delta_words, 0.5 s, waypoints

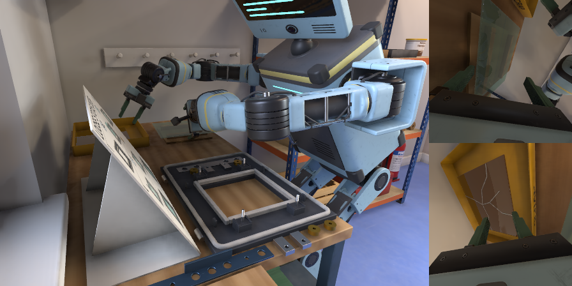R -348 292 1066, -49 84 -24, 76 54 35, 50. L -99 299 1026, -33 47 82, -17 -88 44, 108. Base. Camera 372, 0 35 94, 100 -1 0

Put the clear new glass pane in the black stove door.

R right 0 L left 4 up 8 away 11 tipaway 3 tipleft 1 B500500500
